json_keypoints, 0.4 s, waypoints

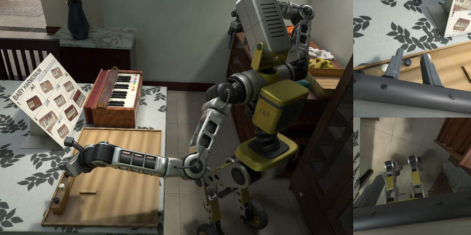R 370 -162 334, 0 0 -100, 0 -100 0, 110. L 169 787 132, 69 44 -58, 53 -85 -1, 33. Base. Camera -540 835 824, 65 -46 -60, -54 -84 6
{"right": {"points": [369.6, -162.1, 454.5, 369.5, -97.0, 334.5, 369.5, -227.0, 334.4]}, "left": {"points": [86.6, 735.1, 201.4, 183.3, 764.8, 131.6, 155.3, 809.9, 132.2]}, "base": [0.0, 0.0, 0.000]}

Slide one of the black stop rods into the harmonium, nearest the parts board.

{"right": {"points": [369.8, -162.5, 454.0, 369.7, -97.5, 334.0, 369.7, -227.5, 333.9]}, "left": {"points": [97.4, 744.3, 135.3, 194.7, 774.1, 66.5, 166.6, 819.1, 66.6]}}
